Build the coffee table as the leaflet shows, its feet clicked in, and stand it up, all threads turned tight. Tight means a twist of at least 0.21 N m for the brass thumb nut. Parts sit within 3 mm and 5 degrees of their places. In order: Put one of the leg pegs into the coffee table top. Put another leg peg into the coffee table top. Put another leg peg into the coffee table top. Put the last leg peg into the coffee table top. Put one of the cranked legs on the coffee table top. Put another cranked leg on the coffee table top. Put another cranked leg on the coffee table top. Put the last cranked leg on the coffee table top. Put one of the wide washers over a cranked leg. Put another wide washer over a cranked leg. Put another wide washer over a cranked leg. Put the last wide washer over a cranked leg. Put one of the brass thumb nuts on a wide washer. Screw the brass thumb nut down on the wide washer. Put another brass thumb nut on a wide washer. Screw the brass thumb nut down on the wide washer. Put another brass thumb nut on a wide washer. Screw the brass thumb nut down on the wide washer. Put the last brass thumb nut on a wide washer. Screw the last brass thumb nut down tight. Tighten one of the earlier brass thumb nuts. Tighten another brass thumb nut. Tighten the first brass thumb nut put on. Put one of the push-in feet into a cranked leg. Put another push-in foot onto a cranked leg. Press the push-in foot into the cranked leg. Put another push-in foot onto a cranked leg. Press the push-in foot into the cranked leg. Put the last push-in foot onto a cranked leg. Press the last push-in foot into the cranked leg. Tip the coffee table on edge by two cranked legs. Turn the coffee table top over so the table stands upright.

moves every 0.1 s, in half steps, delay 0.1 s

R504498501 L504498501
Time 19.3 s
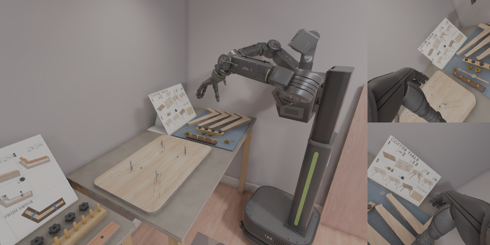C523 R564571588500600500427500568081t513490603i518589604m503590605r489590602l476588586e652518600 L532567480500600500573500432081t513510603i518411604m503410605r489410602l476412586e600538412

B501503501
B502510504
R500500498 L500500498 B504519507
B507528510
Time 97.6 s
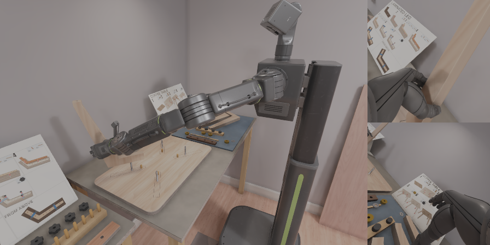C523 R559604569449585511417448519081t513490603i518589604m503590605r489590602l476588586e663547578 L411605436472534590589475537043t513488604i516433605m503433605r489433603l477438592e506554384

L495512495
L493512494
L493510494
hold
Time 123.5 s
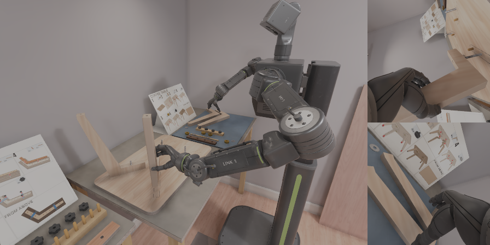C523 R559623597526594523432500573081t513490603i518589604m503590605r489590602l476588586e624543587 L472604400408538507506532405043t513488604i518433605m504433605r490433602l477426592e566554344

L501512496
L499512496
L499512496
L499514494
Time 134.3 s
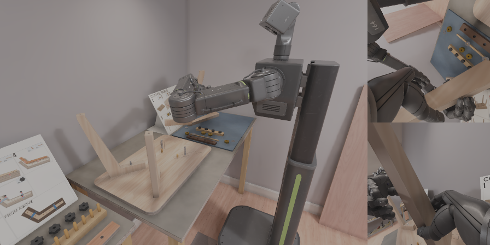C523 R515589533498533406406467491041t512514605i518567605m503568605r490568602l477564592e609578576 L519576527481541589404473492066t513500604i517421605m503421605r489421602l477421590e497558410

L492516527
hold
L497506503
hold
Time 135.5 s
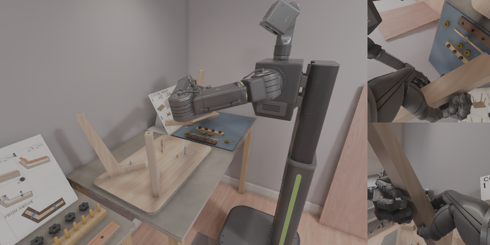C523 R515589533498533406406467491041t513514605i517567606m503568606r490568602l477564592e609578576 L518579533480541589404473491055t513495604i517426605m504427606r489427602l478429593e497560415

Lt500495500i500504500m500505500r500505500l499503500
Lt500495500i500505500m500505500r500505500l500506500
Lt500496500i500505500m500506500r500505500
Lt500496500i500505500m500506500r500505500l500504500
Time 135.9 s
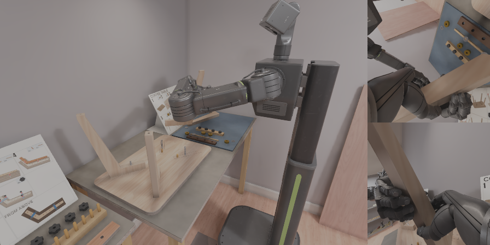C523 R515589533498533406406467491041t513514605i517567606m503568606r490568602l477564592e609578576 L518579533480541589404473491043t513489604i517432605m504434606r489433602l477433592e497560415

Lt500501500i500505500m500501500r500505500l500505500
Li500503500r500501500l500505500
Lt500488498i500505499m500504498r500501500l500503500
Lt501476495i500510498m500507498r500503499
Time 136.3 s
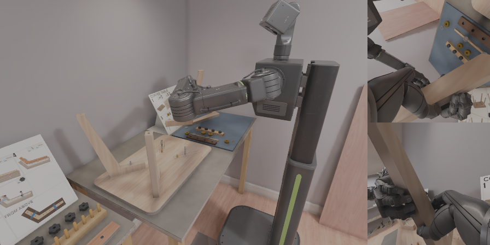C523 R515589533498533406406467491041t513514605i517567606m503568606r490568602l477564592e609578576 L518579533480541589404473491041t513489605i517436606m504436606r489437602l477439592e497560415

R501500496500500502500 Lt502468491i500514496m500509497r501505499l500501500
Li500514497l500502500
Li500515497m500510498
hold
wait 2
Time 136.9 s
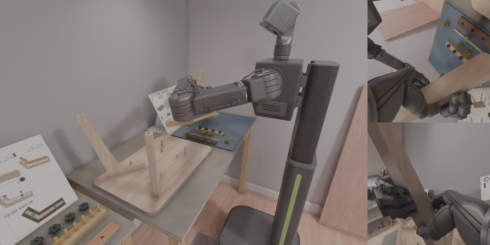C523 R515589533498533406406467491041t514514605i517567606m503568606r490568602l477564592e609578576 L518579533480541589404473491037t513486604i517437605m503437605r490438602l477439592e497560415

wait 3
L497500495
hold
hold
Rt499530491i500480496m501493498
hold
hold
R501500496500500500500t499516497i500490499m500496499r500498500
Rt501500500i501500500m499500500r500499500
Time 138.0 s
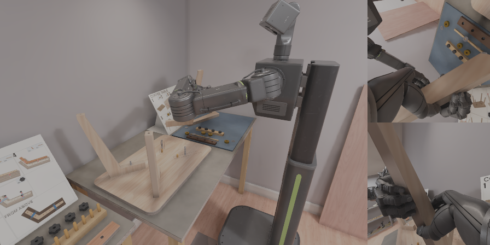C523 R515589533498533406406467491041t514514605i517567606m504568605r490568602l477564592e609578576 L518579533480541589404473491037t513486604i517437605m503437606r490438602l477439592e497559415

Rt500499500i500501500m500501500r500501500l500501500
Rt500499500i500502500m500502500r500502500l500502500
Rt500499500i500502500m500503500r500503500l500503500
Rt500499500i500503500m500503500r500504500l500504500 Lt499470491i500516496r500504499l501502500
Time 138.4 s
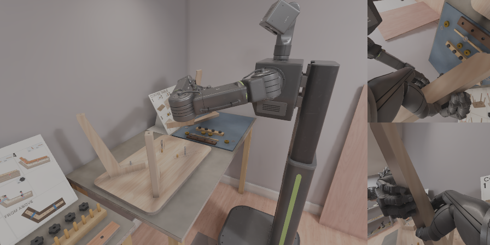C523 R515589533498533406406467491046t514511605i517569606m504569605r490568602l477565592e609578576 L518579533480541589404473491036t515486604i517437605m503438605r490439602l477440592e497560415

Rt500491499i500508500m500508500r500508500l501508500
Rt499487499i500511500m500510500r500511500l500513498
Rt499490500i501507500m500507500r500507500 Lt498470491m501509497l499501500
Rt499496500i501502500m500502500r500502500
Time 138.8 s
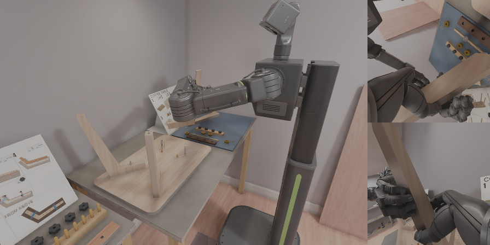C523 R515589533497533406406467491061t513503604i517577606m503577605r490577603l477574591e609578576 L518579533480541589404473491036t516486604i517436605m503438605r490439602l478441592e497560415

Rt500501501e515508499
Rt500502500
Re515512497 Lt496469491l501501500
R501500496
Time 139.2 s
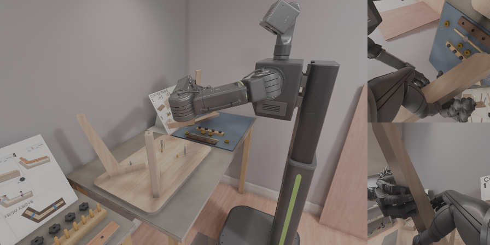C523 R515589533498533406406467491067t513499605i518579606m503579605r490579602l477580590e609579576 L518579533480541589404474491036t516486604i517437605m504438605r490439602l477441592e497560415

R501496506e515514497
R502492521e515512497 Le496486538
R501486543e513512497
R501480562e508500502
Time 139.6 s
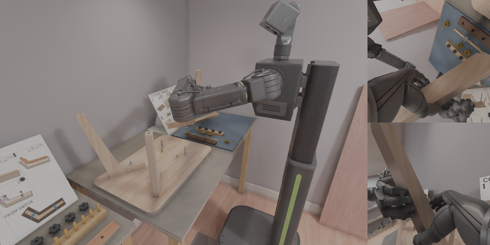C523 R515589535498533406406467491066t513500604i518579606m503579605r490579603l477580590e609581575 L518579533480541589404474491036t515486605i517437605m504438605r490439602l478441592e497560415

R499482569507506495500
R496490567517516485500 Lt495469490r500503500
R493502552530526476500
R491514533539534470500
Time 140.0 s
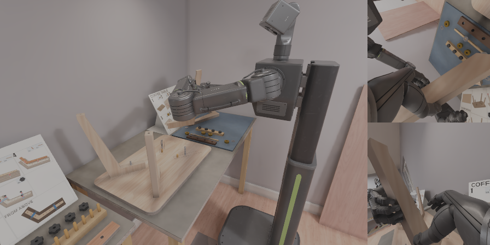C523 R515586547495536407405470493066t513500604i518579606m503579605r490579603l477580590e610579576 L518579533480541589404474491036t515486605i517437605m504438605r490439602l478441592e497559415

R491524521544538467500
R494526519546538465500
R499528524547538463500
R503526531547538463500
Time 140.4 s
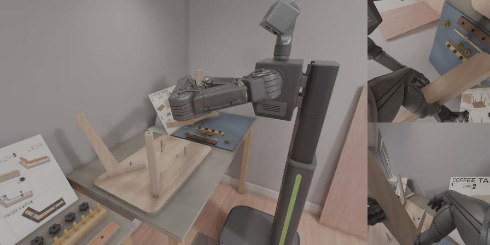C523 R513590553487559420401489508066t513500604i518579606m503579605r490579603l477580590e614568582 L518579533480541589404474491036t514486604i518437605m504438605r489439602l477441592e497559415

R510526541547538463500
R518526551549536463500
R527528563549536463500e522458511 L500484508511498494500
R535528575551534464500e523464509 L503454533530494486500
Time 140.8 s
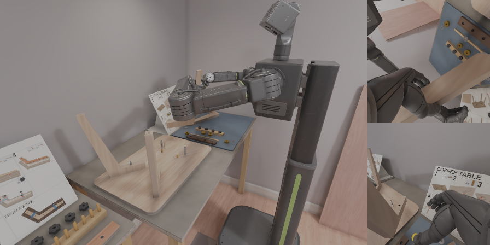C523 R515595561487581443404505529066t513500604i518579606m503579605r490579603l477580590e615557585 L518579533480541589404474491036t514486604i518437605m504438605r489439602l477441592e497559415

R545530587553532464500e525472507 L499428553544488477500
R553532595553530464500e527480506 L489414561551480472500
R560538601555528465500e525484505 L473414560553472473500
R567544605555528465500e530488504 L452422553549462474500t495470491m500509498r500505499l501501499
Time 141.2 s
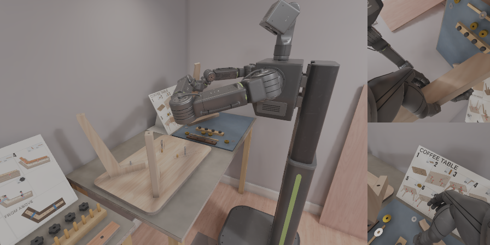C523 R523602579499597475416512552066t513500604i518579606m503579605r490579603l477580590e616551586 L517566543477521595403490478036t514486604i518437605m504438605r489439603l477440592e498565420

R565544596552524468500e528492504 L449436546542462476500e485426562
R558540580544520475500e526498504 L448450532532464482500e476346556
R550538564539514480500 L445466517523466487500e478328555
R545538557534512483500e518504502 L439474509519466490500e492352558
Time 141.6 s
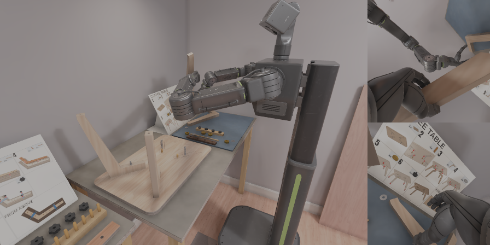C523 R533608595512599500425509566066t513500604i518579606m503579605r490579603l477580590e617550586 L511556551461505592409509460036t512487605i518437605m504438605r489439603l478439591e496558423

R547556555532512484500e522520501 L427480509513460488500e504386568
R551580558530512486500e523532499 L414488510509448486500t499469491i500514497r501505499e512408578
R542572544523508489500 L405502504503440484500e517418581
R526544524 L403514495495436485500
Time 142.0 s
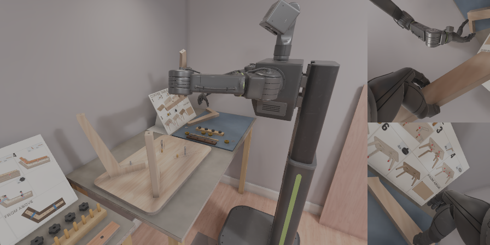C523 R541617606522596518431502572066t513500604i518579606m503579605r490579603l477580590e618552586 L499551553441501581421520442037t511487605i518438605m504438605r489438603l478439591e495538427

L407528484486436487500
L413540475480436488500
L424550465472438488500
L433558459466442489500t500469490i499514497l499502500e533450583
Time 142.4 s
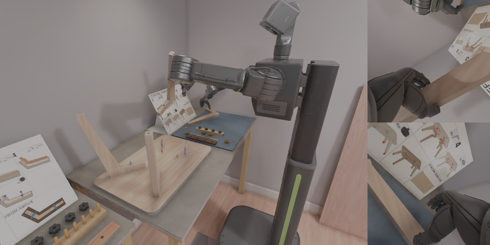C523 R545622610525594523432500573066t513500604i518579606m503579605r490579603l477580590e619554586 L482555551416510553450522416037t511487605i518438605m504438606r490438603l478439591e497528434

L445562453460446487500
L456564448455450488500
L468562440452454488500
L479562436450458487500e527484565
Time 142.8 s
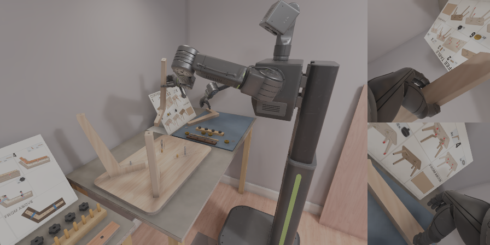C523 R545622610525594523432500573066t513500604i518579606m503579605r490579603l477580590e619554586 L470567542405525516484502401036t512486604i517437605m504438606r490438603l477440591e501520442

L488572442454464486500e514520558
L494584454462472488500e503554552
L499582469473484490500e502562549
L499568484
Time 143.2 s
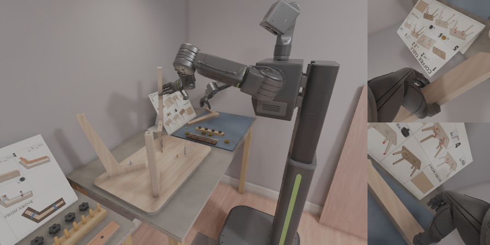C523 R545622610525594523432500573066t513500604i518579606m503579605r490579603l477580590e619554586 L467577533406532491503479402036t513486604i517437605m504437606r490438603l477440591e501522444

L502544492
hold
hold
hold
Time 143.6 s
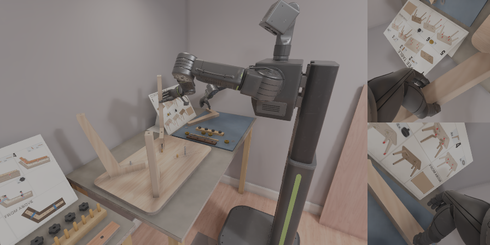C523 R544622610525594523432500573066t513500604i518579606m503579605r490579603l477580590e619554586 L467587532407534486505473404036t513486604i517437605m504437606r490439603l477440591e500529446

hold
L499502494494500501500
L499502494490502500500e511508533
L499504494487502501500
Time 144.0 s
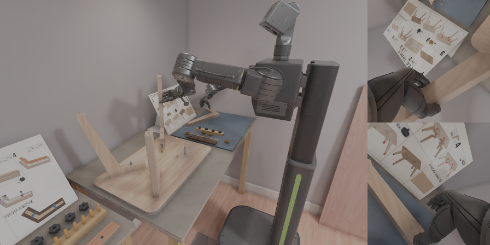C523 R544622610525594523432500573066t513500604i518579606m503579605r490579603l477580590e619554586 L467587532407533486505473404036t513486604i517437605m503437606r490439603l477440591e500529446

L499504494488504499500e509516533
L499502494492502500500
hold
hold
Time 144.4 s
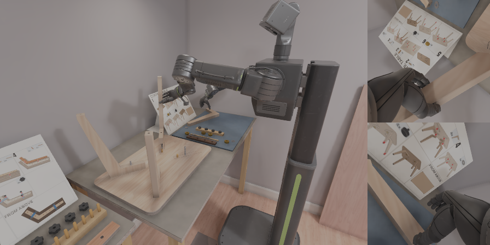C523 R544622610525594523432500573066t513500604i518579606m503579605r490579603l477580590e619554586 L467587531407533485503466406036t513486604i517436605m503437606r490439603l477440591e500530445

hold
hold
hold
hold
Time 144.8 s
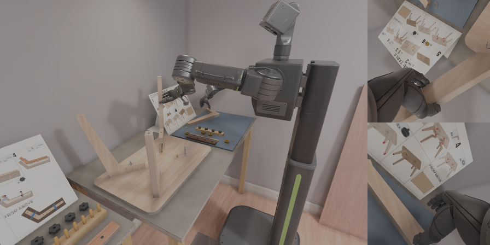C523 R544622610525594523432500573066t513500604i518579606m503579605r490579603l477580590e619554586 L467587531407532485503466406036t513486604i517436605m503437606r490439603l477440591e500531445

L501500494498500500500
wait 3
L501502496t497470491i500516497m501510497l501502500
L501504496
L499508496
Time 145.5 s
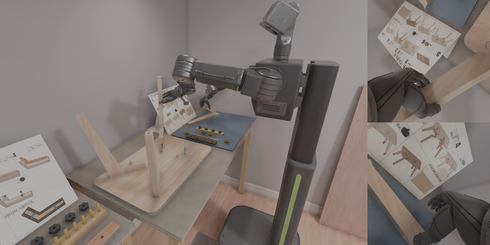C523 R544622610525594523432500573066t513500604i518579606m503579605r490579603l477580590e619554586 L467587531407533485503465406036t513486604i517436605m504437606r490439603l477440591e500530445

L499508496
L501510496
L501510496
L501510494
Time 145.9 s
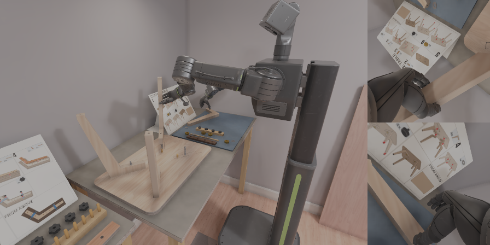C523 R544622610525594523432500573066t513500604i518579606m503579605r490579603l477580590e619554586 L467589531407533485503465406036t513486604i517437606m504437606r490439603l478440591e500531446

L501508494
L501508494i500516496l499501500
L501508496
L499510496
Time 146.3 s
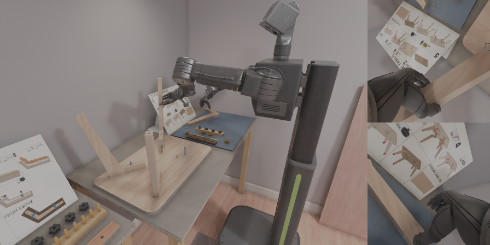C523 R544622610525594523432500573066t513500604i518579606m503579605r490579603l477580590e619554586 L467590531407533485503465406036t513486604i517437606m504437606r490439603l478440591e500532446

L499510496
hold
L501504496
hold
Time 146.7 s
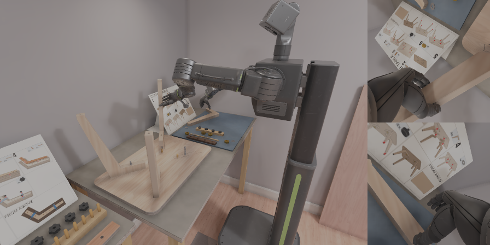C523 R544622610525594523432500573066t513500604i518579606m503579605r490579603l477580590e619554586 L467592531407533485503465406036t513486604i517437605m504438606r490439603l477440591e500533446

hold
hold
L499510494
L500522492
L500530492
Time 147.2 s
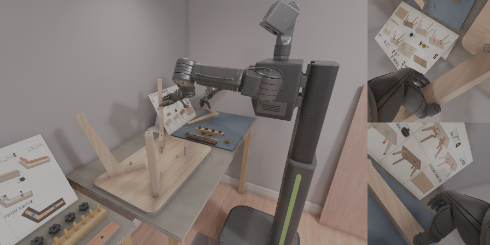C523 R544622610525594523432500573066t513500604i518579606m503579605r490579603l477580590e619554586 L467592531407533485503465406036t513486604i517437605m504438606r490439603l477440591e500534446

L502532492
L501532494e510538531
L501534494e510542531
L499534494
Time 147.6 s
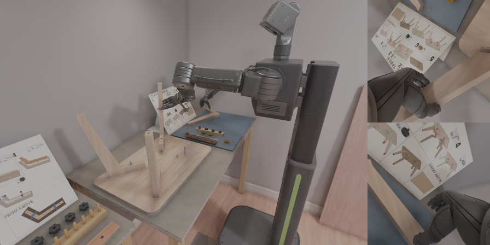C523 R544622610525594523432500573066t513500604i518579606m503579605r490579603l477580590e619554586 L467598531407533485503465406036t513486604i517437605m504438606r490439603l477440591e499540446

L501532494
L501522494t496470490r500505498l501502500
hold
L501504496
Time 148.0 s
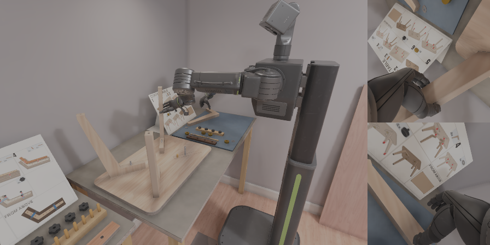C523 R544622610525594523432500573066t513500604i518579606m503579605r490579603l477580590e619554586 L467603530407533485503465406036t513486604i517437605m504438606r489439602l477440591e499543447

hold
hold
hold
hold
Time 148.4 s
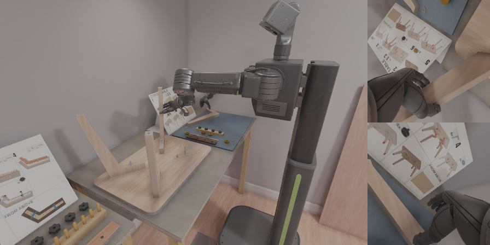C523 R544622610525594523432500573066t513500604i518579606m503579605r490579603l477580590e619554586 L467603530407533485503465406036t513486604i517437605m504438606r489439602l478440591e499543447

R505524503
R510548510
R515566516
R517568518
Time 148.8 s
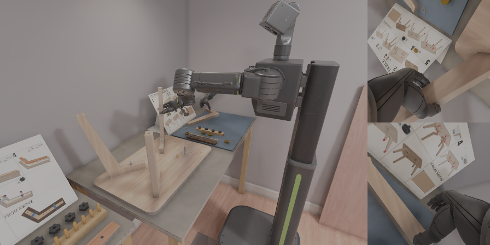C523 R545627611525594523432500573066t513500604i518579606m503579605r490579603l477580590e619557586 L467603530407533485503465406036t513486604i517437605m504438606r489439602l478440591e499543447

R517564516
R518558512 Lr501504499l499501500
R517552508
R515546507
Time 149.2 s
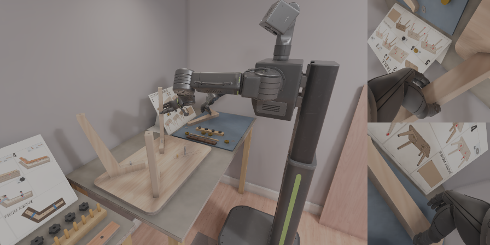C523 R548637614525594523432500573066t513500604i518579606m503579605r490579603l477580590e619560585 L467603531407533485503465406036t513486604i517437605m504438606r489439602l478440591e499543447

R511542504
R509538504
R508526502
hold
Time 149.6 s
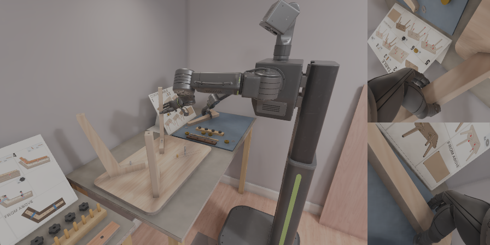C523 R550644616525594523432500573066t513500604i518579606m503579605r490579603l477580590e618563584 L467603530407533485503465406036t513486604i517437605m504438606r490439602l477440591e499543447

hold
Ri500499499
hold
R501502496
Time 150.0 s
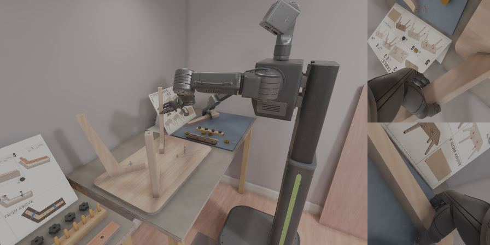C523 R550646617525594523432500573066t513500604i518579605m503579605r490579603l477580590e619564584 L467603530407533485503465406036t513486604i517437605m504438606r490439602l477440591e499543447

Rt500506500i500495500m500495500r500496500l500489502
Ri500493501 Lr500504499l501502500
Ri500493501m500495500r500496500
Rt500505500i500493500m500495500r500496500l500494500
